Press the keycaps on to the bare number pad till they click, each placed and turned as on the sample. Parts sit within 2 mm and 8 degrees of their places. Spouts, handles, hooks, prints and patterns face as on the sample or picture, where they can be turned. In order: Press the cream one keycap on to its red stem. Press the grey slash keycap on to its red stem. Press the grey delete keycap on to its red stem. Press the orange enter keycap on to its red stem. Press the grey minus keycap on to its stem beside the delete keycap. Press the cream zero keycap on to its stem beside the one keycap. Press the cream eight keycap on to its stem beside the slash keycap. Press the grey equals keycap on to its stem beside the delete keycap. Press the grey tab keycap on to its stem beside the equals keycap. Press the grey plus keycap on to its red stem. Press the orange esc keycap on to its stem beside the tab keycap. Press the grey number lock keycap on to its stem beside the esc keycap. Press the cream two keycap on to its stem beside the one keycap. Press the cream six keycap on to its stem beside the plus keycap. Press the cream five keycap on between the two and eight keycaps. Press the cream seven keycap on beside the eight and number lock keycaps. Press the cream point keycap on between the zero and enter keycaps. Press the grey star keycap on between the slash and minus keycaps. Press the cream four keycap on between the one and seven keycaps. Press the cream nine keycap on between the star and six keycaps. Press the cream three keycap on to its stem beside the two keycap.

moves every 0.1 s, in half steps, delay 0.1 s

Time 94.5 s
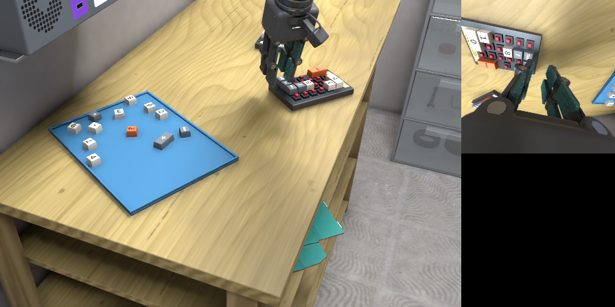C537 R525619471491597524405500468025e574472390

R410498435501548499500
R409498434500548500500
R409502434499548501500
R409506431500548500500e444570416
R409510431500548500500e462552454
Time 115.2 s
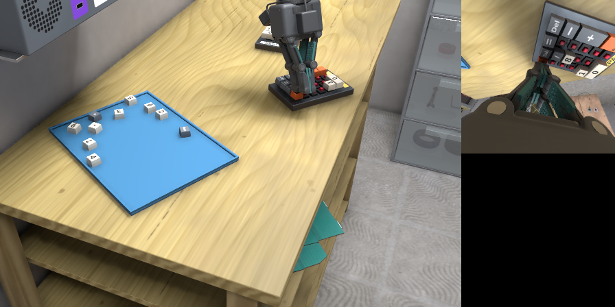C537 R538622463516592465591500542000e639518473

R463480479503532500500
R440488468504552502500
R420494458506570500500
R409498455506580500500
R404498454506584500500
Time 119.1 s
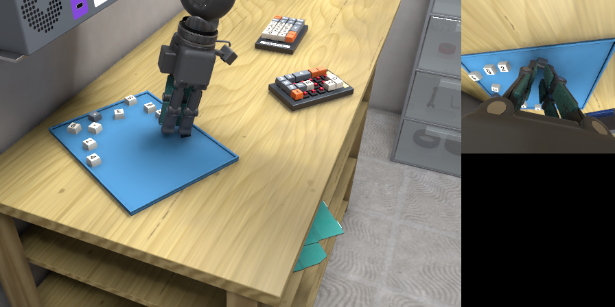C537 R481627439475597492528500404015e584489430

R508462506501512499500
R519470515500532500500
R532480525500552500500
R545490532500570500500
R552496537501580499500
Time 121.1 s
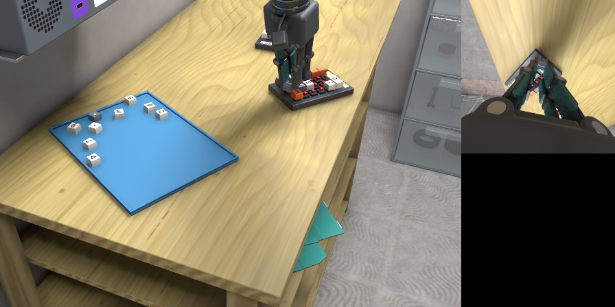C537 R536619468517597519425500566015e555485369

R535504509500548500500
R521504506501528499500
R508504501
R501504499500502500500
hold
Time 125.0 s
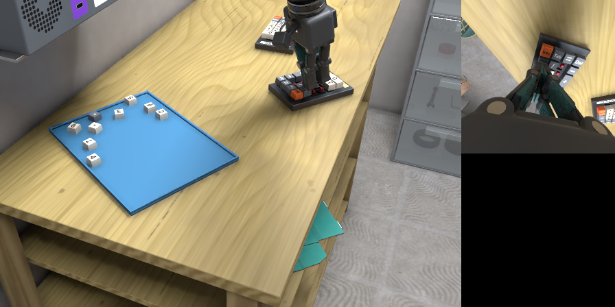C537 R545623471523597512455500589000e549493372

R503538503
R503538503
hold
hold
R501516501
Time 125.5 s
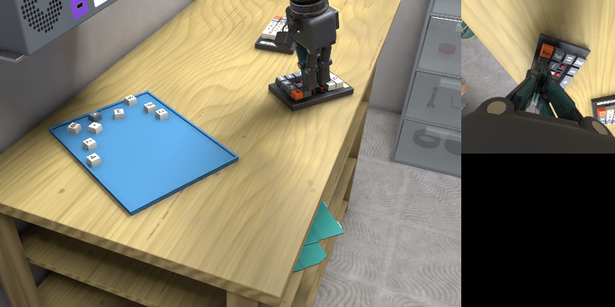C537 R545624471520597511455499589000e551492374

R499498501
R497488500
R494482500501496499519
R480480496501484499500
R457482493500468500500
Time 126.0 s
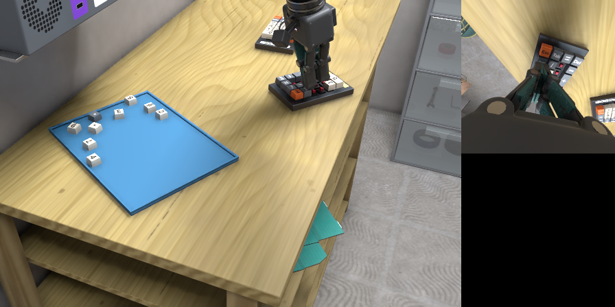C537 R545622471523597512454500589000e550492371

R423488488500446500500
R397494487500428500500
R385496482500418500500
R378498480501416501500
R375500477501414501500
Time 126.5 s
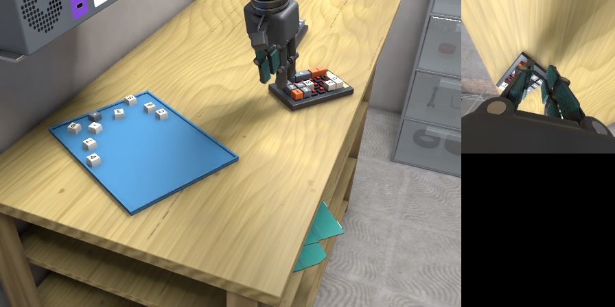C537 R523619468515597521416501553025e553488369

R375502474501414501500
R374504472500414503500
R374508472499414501500
R380514470499418501500
R391518473500426503500
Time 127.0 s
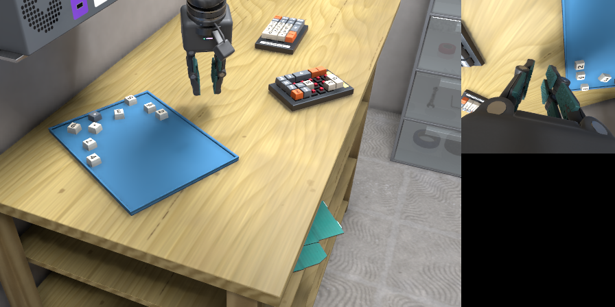C537 R490620462495597525403501477025e556487379

R420516480500446503500
R451514490500466503500
R478510496500484503500
R492506499
hold
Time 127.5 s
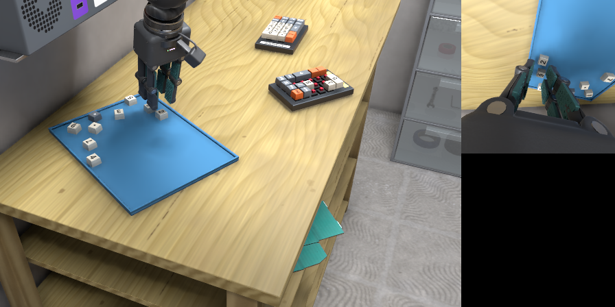C537 R471624457484597521422500438025e555491391

R500502500
hold
hold
hold
hold
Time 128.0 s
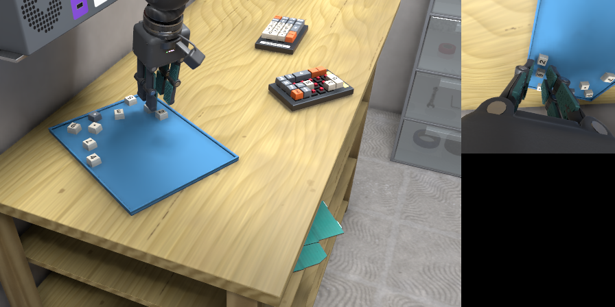C537 R471625457484597520421500438025e555492391

R501504499
R501510499500502500500
R500514500
R499514499
R499510499
R500504500
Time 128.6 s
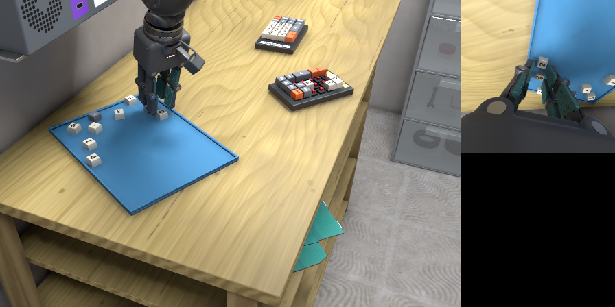C537 R471627457484597520421500439025e554493391

hold
R501500499500500500485
hold
hold
R500498500
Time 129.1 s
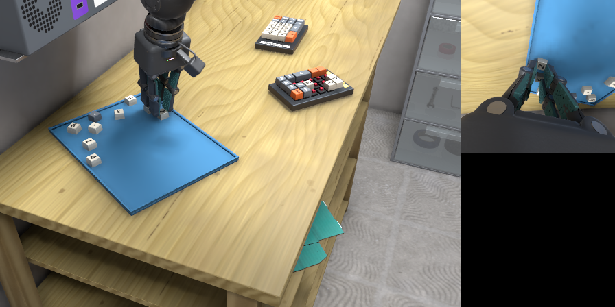C537 R471628457484597520421500439016e554494391

hold
hold
R499498499500500500490
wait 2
R501488499
R503474500
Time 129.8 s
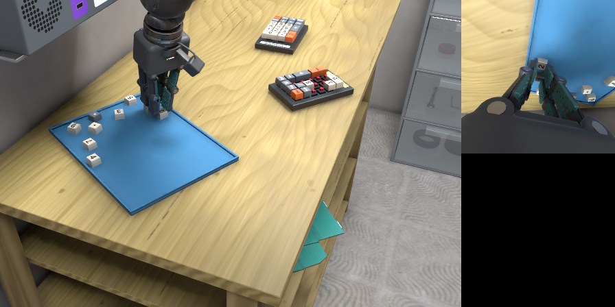C537 R471628457484597520421500439015e554494391

R507462499500494500500
R514462498500486500500
R536470498500468500500
R558480499499448499500
R575488500500432500500
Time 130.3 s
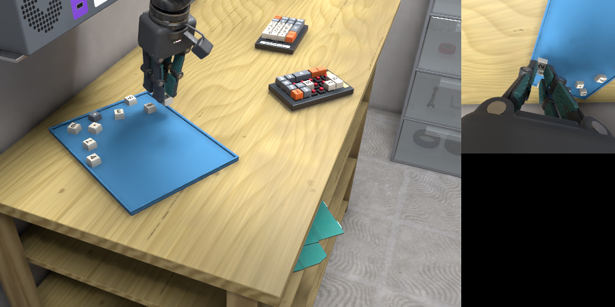C537 R474620457482597519429500430015e561486394

R585496500500420500500
R588500500499416499500
R586500501499416499500
R586502504499416499500
R588502505500416500500
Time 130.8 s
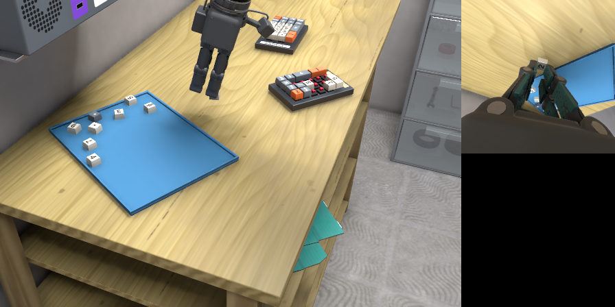C537 R496619457474597502492501400015e592478425

R586500510500416500500
R584500514499416499500
R584500516500416497500
R581500519500416497500
R581500522500416497500
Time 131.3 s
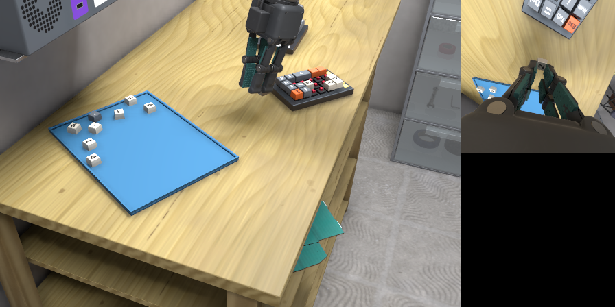C537 R519619460480597483565501424015e625489453

R580500528501416499500
R577500533500416500500
R574500539500416497500
R572502543500418497500
R567502542500422497500
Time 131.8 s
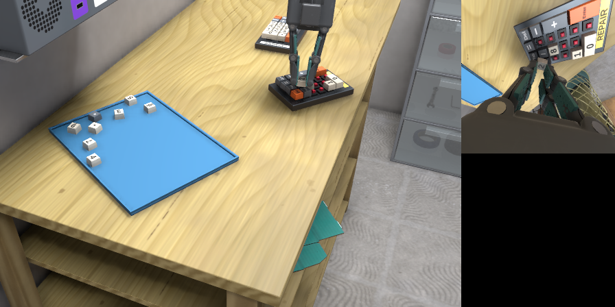C537 R540619468497597474600501493015e646504467

R554502537503434497500
R538502531503452497500e516520510
R522502518500472497500
R510504505500488497500
R503502500
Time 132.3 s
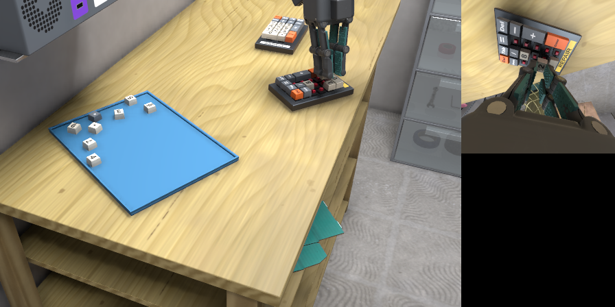C537 R553620476511597476590501544015e654513472

hold
R500500500
hold
hold
hold
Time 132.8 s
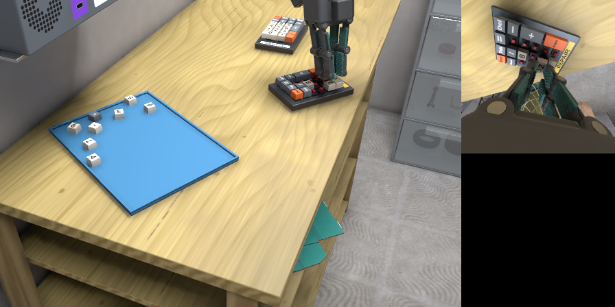C537 R553620477512597477589500545015e653512471

R501502499500502500500
R501504499
R500506500500502500500
R500508500
R500508500
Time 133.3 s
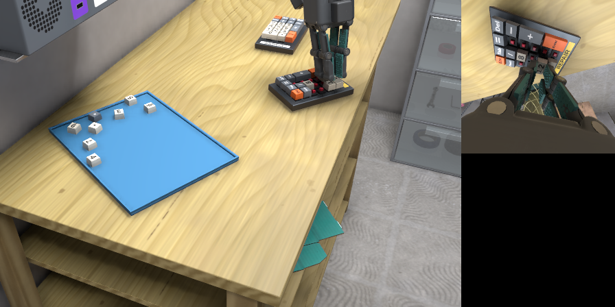C537 R553622477512597477590500544015e653513472

R501506499
R501504499
R500502497500500500510
R499502499500500500506
hold
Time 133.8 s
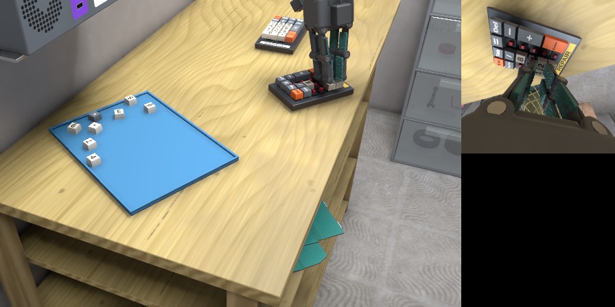C537 R553623477511597477590500544024e653513472

hold
R501502499
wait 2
R503500497
R503498495
R503498492
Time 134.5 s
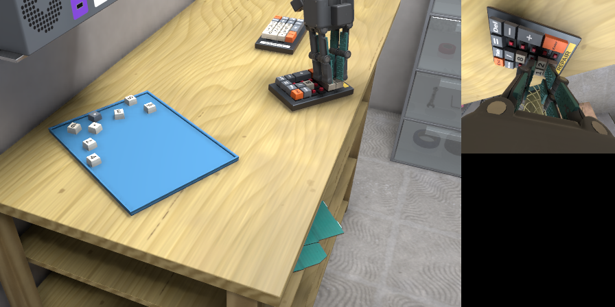C537 R553623477511597477590500544021e653513472

R503498492
R503498495
hold
hold
R499498499500500500479
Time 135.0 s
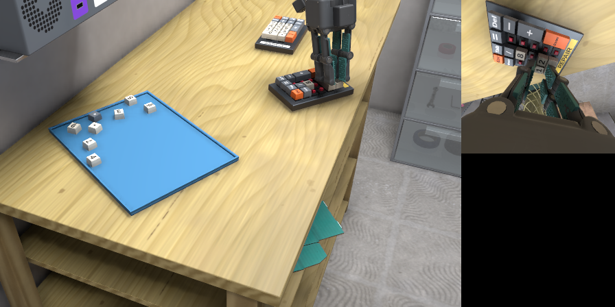C537 R554623476512597477590500544021e654513472

hold
hold
hold
R501500499
R501506499
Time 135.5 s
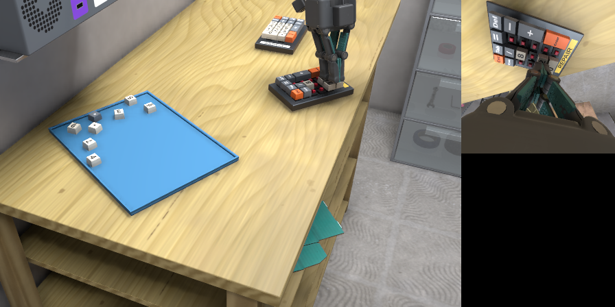C537 R554623476512597477590500544000e654513472

R499512499
R500518497
R500528497
R500536497
R502540496
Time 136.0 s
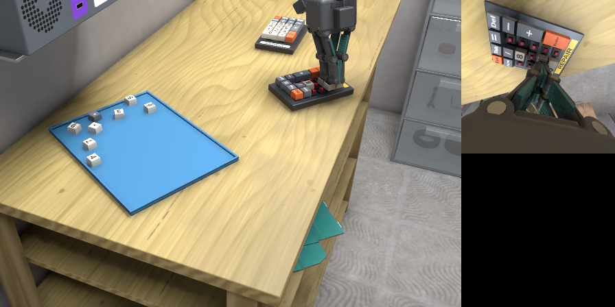C537 R554623475511597478590500544000e653513472

hold
hold
R501520499
R500502500e505514506
R497492500
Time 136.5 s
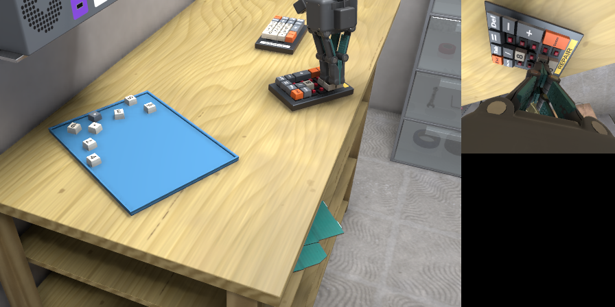C537 R554623475511597478590500544000e653512471

R493486498497502500519
R476480491497510500500
R451478484496522498500
R418484479492536497500
R392492475489548496500
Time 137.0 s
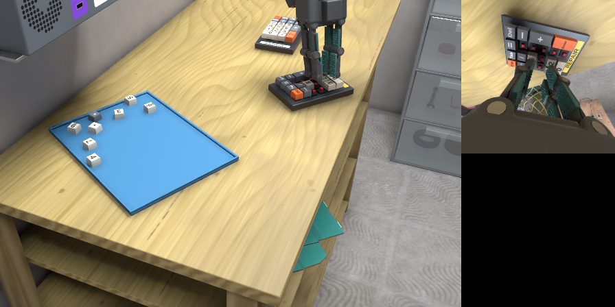C537 R549620475510596474593500537025e650511471

R377496473487554498500
R375496474484556500500
R374496478484558503500
R374498481486560505500
R374498478487560506500
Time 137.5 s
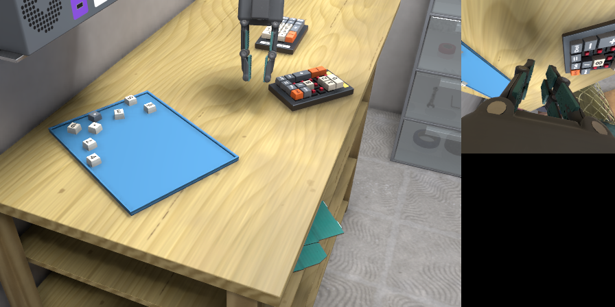C537 R517619468496592461599499489025e625511467

R377496475487558506500
R378500477487558509500
R378506480488560511500
R385512482491556511500
R398514481492550509500
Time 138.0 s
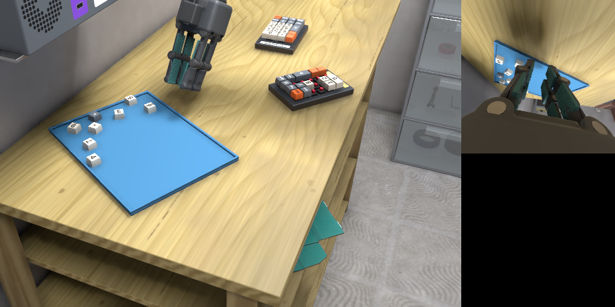C537 R480620462467585460576499436025e605514462

R423512483495536510500
R453510486497524508500
R478506493
R492502497
R497500497
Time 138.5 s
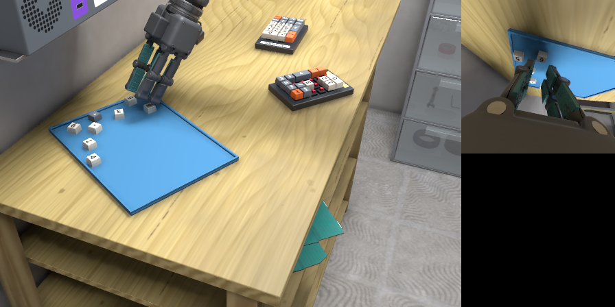C537 R465624459454582466559500419025e595516458

hold
hold
hold
R499504499
R497510497500502500500
R497514497
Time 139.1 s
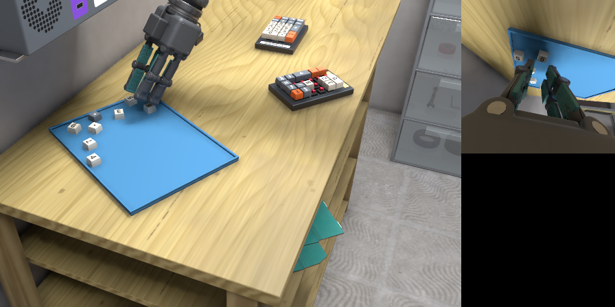C537 R465624459454582466559500419025e595517458

R499514499
R499510499
hold
hold
R501498499500500500485
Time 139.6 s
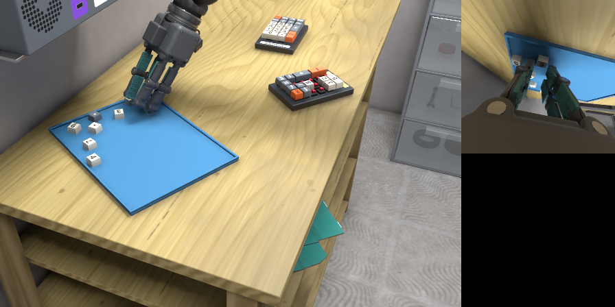C537 R465627458453582466558500419025e594518458

hold
hold
hold
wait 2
R499486499500500500490
R501474499
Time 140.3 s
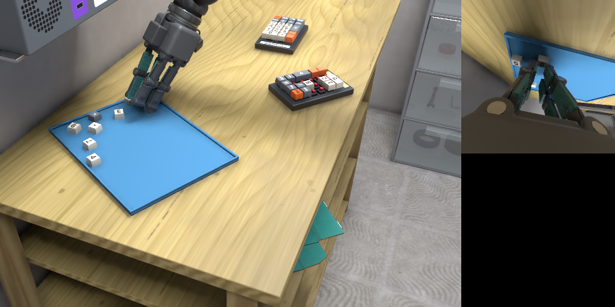C537 R465627458453582466558500419016e594518458

R510464499
R526462499
R558468499500502500500
R592478504500506500500
R618488510500506500500
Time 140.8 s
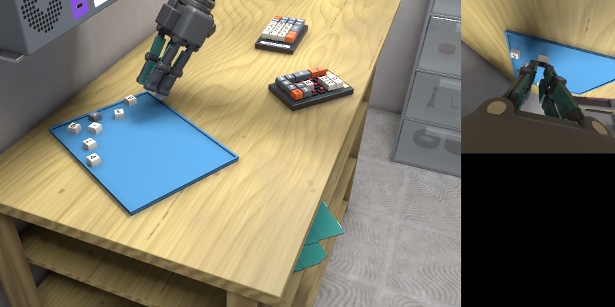C537 R473619459453582467557500418015e601512459

R631494512500506497500
R631500518500506497500
R625500523499506499500
R619502529499506499500
R614502533500506497500
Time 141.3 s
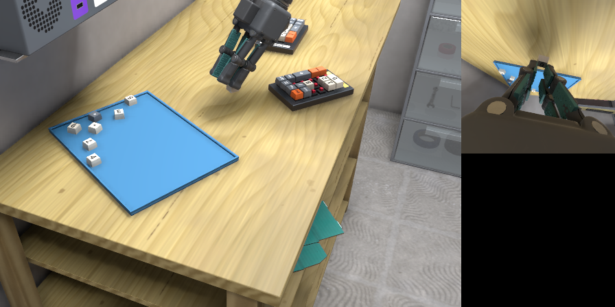C537 R507617463450581470551500414015e632504465

R607502536500506497500
R599500543501506499500
R589500547501506499500
R578502546500506497500e549478486
R563504541500506497500e512456474
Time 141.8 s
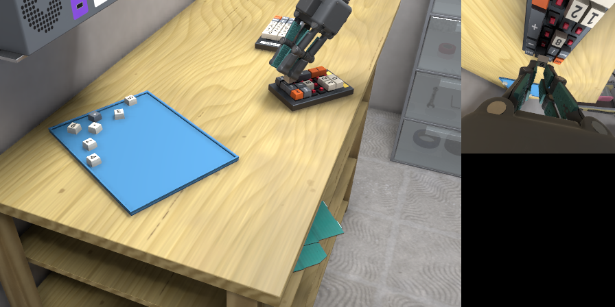C537 R532618473448581473547501412015e658502466

R547502535e489450470
R528500523501502499500e484466479
R515502511e487482488
Re486492493
R501504501
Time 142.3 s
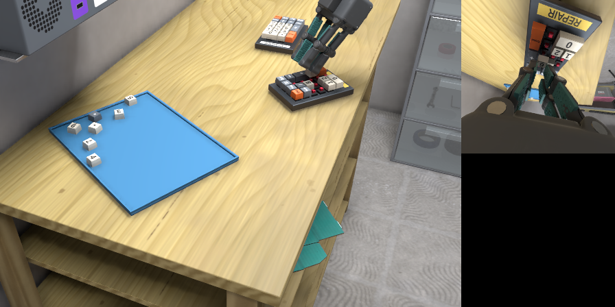C537 R543618481448582475544500410015e658493460

Re493496498
hold
hold
R499498496
hold
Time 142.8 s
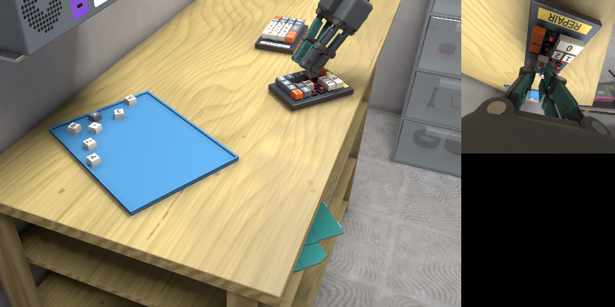C537 R543619481448582475544500410015e657493460

hold
R499502499
R500504497
R499506496
R499506496
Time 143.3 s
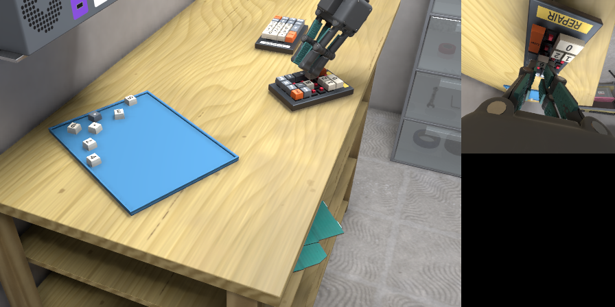C537 R543620481448582475544500410015e656493460

R500508497
R500508500
hold
R500500500500502500510
R501500499500502500506
